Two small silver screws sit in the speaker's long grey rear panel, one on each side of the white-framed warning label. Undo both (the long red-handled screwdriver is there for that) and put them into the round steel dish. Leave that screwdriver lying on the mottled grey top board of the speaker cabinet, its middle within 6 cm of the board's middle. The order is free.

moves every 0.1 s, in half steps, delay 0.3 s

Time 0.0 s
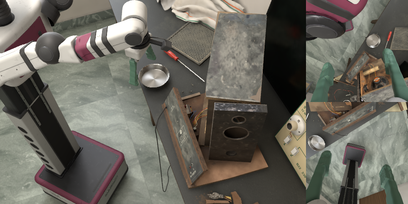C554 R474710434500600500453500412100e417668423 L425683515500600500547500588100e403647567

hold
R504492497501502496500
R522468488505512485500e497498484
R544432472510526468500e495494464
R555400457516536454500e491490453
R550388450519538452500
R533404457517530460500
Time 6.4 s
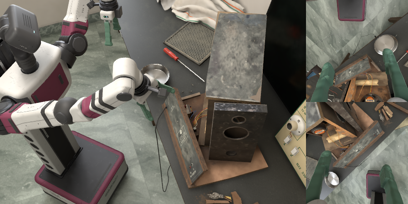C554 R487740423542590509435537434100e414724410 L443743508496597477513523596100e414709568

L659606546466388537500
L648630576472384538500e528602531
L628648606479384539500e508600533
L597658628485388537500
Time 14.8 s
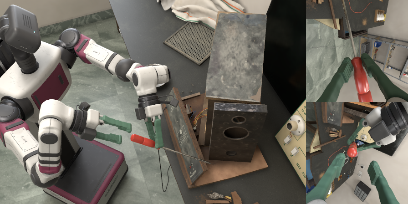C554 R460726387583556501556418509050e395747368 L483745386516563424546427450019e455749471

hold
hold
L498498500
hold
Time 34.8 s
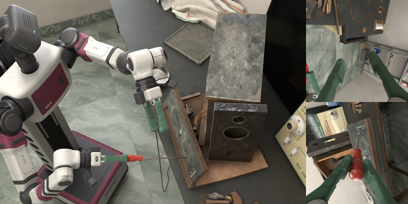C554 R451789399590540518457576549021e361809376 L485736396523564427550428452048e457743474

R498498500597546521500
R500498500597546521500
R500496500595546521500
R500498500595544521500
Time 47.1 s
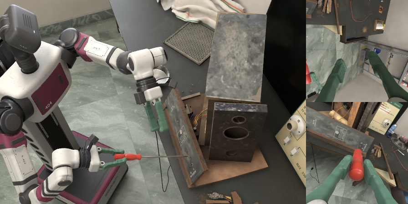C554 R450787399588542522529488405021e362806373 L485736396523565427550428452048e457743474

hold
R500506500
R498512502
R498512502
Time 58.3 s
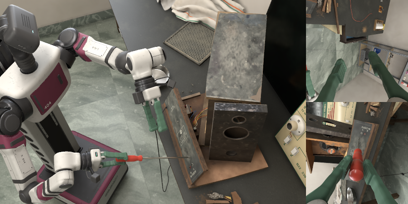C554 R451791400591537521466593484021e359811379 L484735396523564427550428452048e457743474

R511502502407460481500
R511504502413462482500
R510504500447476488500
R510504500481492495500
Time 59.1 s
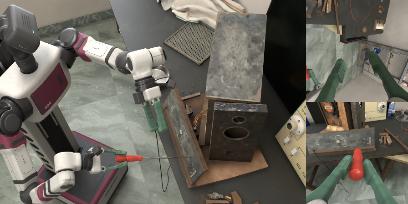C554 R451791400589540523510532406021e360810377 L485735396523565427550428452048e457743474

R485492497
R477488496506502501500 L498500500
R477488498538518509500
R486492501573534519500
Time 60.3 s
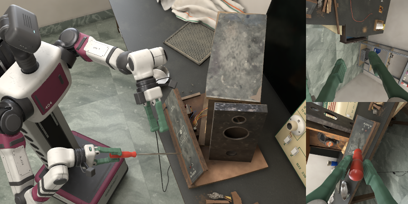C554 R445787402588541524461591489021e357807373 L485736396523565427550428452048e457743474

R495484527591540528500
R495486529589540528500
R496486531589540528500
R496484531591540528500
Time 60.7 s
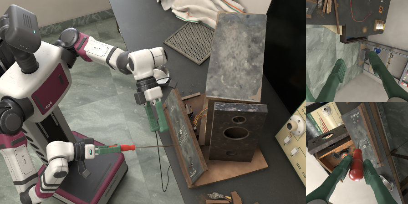C554 R444784408587541525452564560021e362806374 L485736396523565427550428452048e457743474

R496484531589540530500
R496484531589540530500
R496484531589540530500
R496486531587540531500
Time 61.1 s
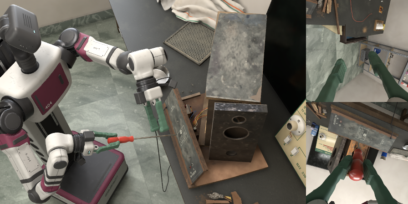C554 R443781415586542527470498596021e369806377 L485736396523565427550428452048e457743474

R496486531587542533500
R495484529587542533500
R497486527587542533500
R497488527587542533500
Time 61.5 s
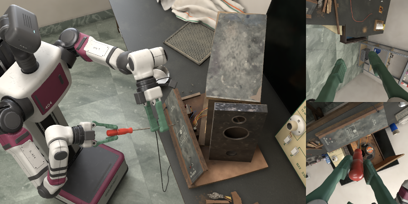C554 R443778422585543530507435575021e377806381 L485736396523565427550428452048e457743474

R497488525585542533500
R498488523586542535500
R498490521586544535500
R497490519586544535500
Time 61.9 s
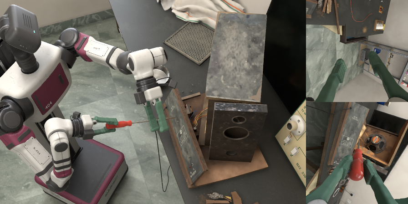C554 R442775428584544532543410512021e385805387 L485736396523565427550428452048e457743474

R499492516585544533500
R498494513579542532500
R499496508548526519500
R501498504516508507500
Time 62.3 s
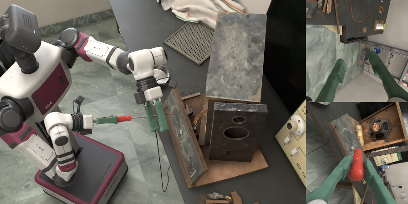C554 R442773432583545533556440443021e391803391 L485736396523565427550428452048e457743474

hold
hold
hold
R498510502e500512500 L498508500e500508500
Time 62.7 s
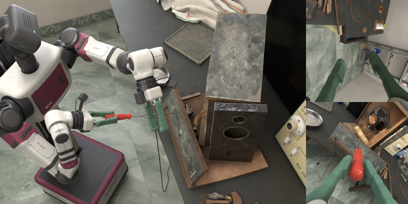C554 R442772434582546534551467420021e393803394 L485736396523565427550428452048e457743474

R498526502e500528502 L498526500e500526500
R500540500e496542503 L500540500e500540500
R502546500e492550503 L502548500e500546500
R500546500e493550505 L500548500e500548500
R500540500e498542500 L500540500e500540500
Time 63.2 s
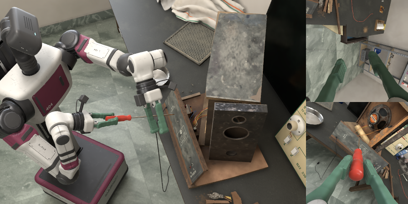C554 R441776434583545534551467420021e393806395 L485740396523565427550428452048e457746474

R498526500e510526490 L498526500e498526498
Re512508490
R500500500
hold
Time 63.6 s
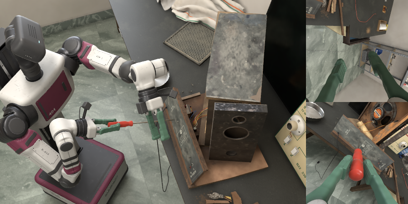C554 R442786434583545534551467420021e392816395 L485750396523565427550428452048e457756474

hold
hold
R502506502
R504510501
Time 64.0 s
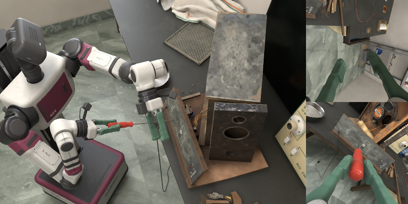C554 R442786434582546534551467420021e393817394 L485750396523565427550428452048e457757474

R505512503
R507510503
R507508503
R507506503
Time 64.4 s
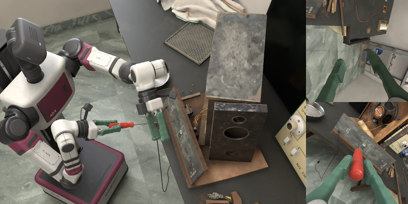C554 R442788434582545534551467420021e392819396 L485750396523565427550428452048e457757474

R507504503
R505502503
R505502503
R505502503
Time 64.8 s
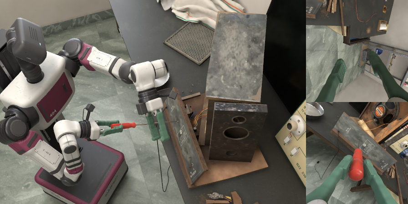C554 R444790434582545534551467420021e391822400 L485750396523565427550428452048e457757474

R509504502
R513506504
hold
hold
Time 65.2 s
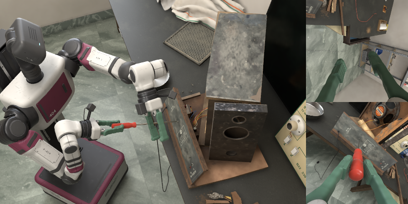C554 R444790435583546533550467420021e391822402 L485750395523565427550428452048e457757474

hold
R513504504463480487500
R511504504424462471500
R511502504411456468500
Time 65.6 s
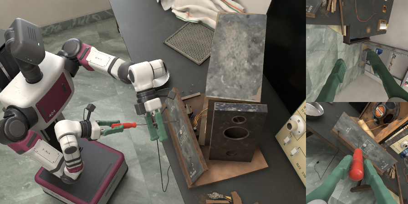C554 R444790435583545533550467420021e391823403 L484750395523565427549428452048e457758474

R511502502410454466500
R510502500408452466500
R510502500408454466500
R509502502408454466500
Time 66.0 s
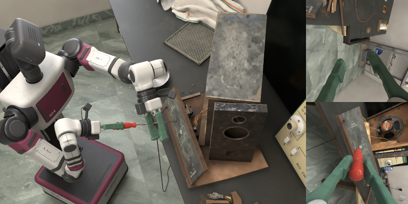C554 R444790435583547531556425465021e392822404 L485750396523565427550428452048e457758474

R509504502408454464500
R509502502408454464500
R511502502408452466500
R511502502408452466500
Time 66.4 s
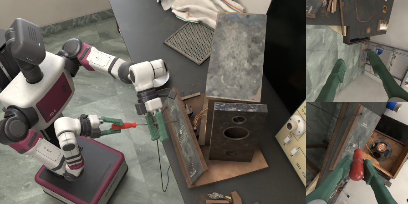C554 R444790435584546528533415540021e393823406 L485750396523565427550428452048e457758474

R509502502408454466500
R509502502410454466500 L507502503
R511502502410454466500
R511502502408454466500
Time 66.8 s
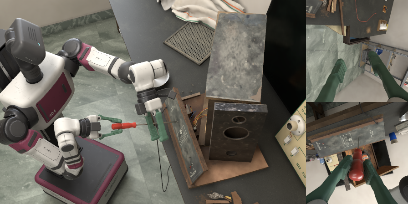C554 R444790435586543527492460591021e391824408 L484750395523565427550428452048e457757474

R511502502408454466500
R511502502410456466500
R509502502410456466500
R511502502408456466500
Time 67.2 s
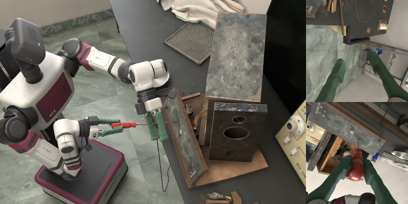C554 R444790435587540529458531585021e389826408 L484750396523565427550428452048e457757474

R511502502408456466500
R510502500408456466500
R510502500408456464500
R511502502408454464500
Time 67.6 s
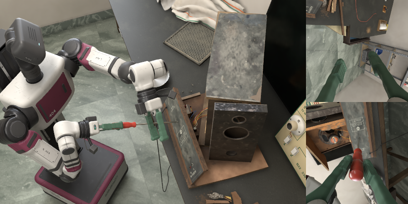C554 R444790435586539532452584527021e388826406 L484750396523565427550428452048e457757474

R509502502410454466500
R509502502410456466500
R509502502410454464500
R509502502410454464500
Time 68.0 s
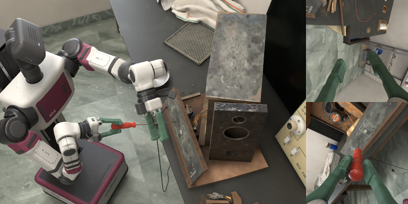C554 R444790435585540534479585452021e388825403 L484750396523565427550428452048e457757474

R509502502417458467500
R500498500447474479500 L504502501
R493494497487494494500
R493494497535518512500
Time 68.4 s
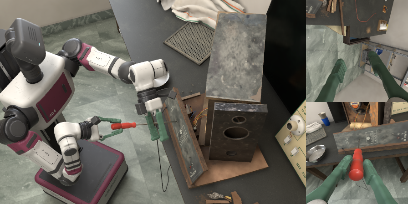C554 R444790435584542535520536409021e389824401 L485750396523565427550428452048e457757474

R496494499574538527500
R496496501589544532500
R498496500592546534500
R500496500592546534500
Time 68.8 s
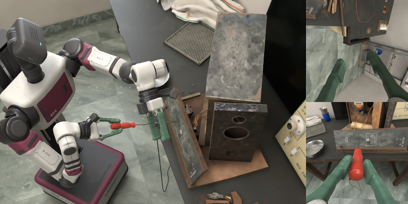C554 R444789434584542535517541410021e389823399 L486750396523565427550428452048e457757475

R500498500594546533500
R500498500594546533500 L500500502
R498496500591546532500
R498496500591546532500
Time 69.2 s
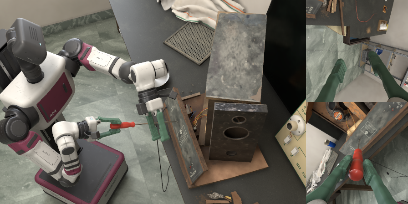C554 R443788434585540534475588460021e389823399 L485750396523565427550428452048e457757474

R500498500592546534500
R500498500592546534500 L500500500
R500498500594546533500
R500498500594546533500
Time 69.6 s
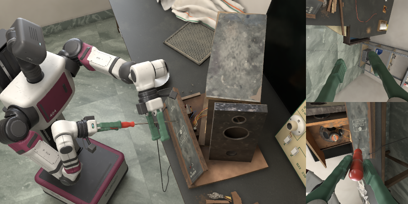C554 R443788434587539530452579538021e389824401 L485750396523565427550428452048e457758474

R498498500592546534500
R498498500592546534500
R498498500592546534500
R498498500594546533500
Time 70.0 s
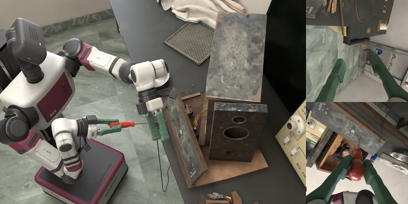C554 R443788434587541528462518591021e391823403 L485750396523565427550428452048e457758474

R498498500594546533500
R500498500592546534500
R500498500592546534500
R498498500592546534500
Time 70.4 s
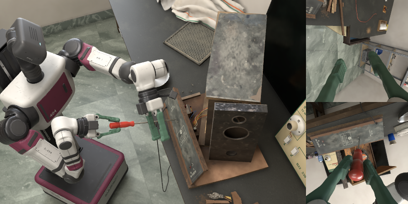C554 R443787434586544528500447585021e393821402 L485750396523565427550428452048e457758474

R498496500592546534500
R500498500592546534500
R500500500592546534500
R498500502592546534500
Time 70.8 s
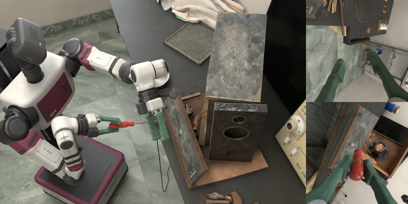C554 R443787434584546529540412524021e394819400 L485750396523565427550428452048e457758474

R498498502594546533500
R500498500594546533500
R500500500583542529500
R500500502548524518500
